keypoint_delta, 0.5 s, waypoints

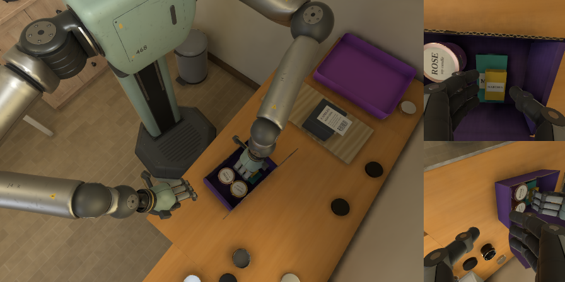R -87 794 116, 51 84 15, 66 -50 56, 44, tips 0 -32 145, 23 30 147, 0 30 146, -23 30 147. L 144 893 250, 0 100 0, 76 0 65, 45, tips 0 32 145, 23 -31 147, 0 -30 147, -23 -30 147. Base. Camera 957, 0 93 36, 100 0 0

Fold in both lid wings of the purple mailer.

R524493468483502547507491510t500500500i500500500m500500500r500500500 L525358507435502505471488488t500500500i500501500m500502500r500501500 B500500500
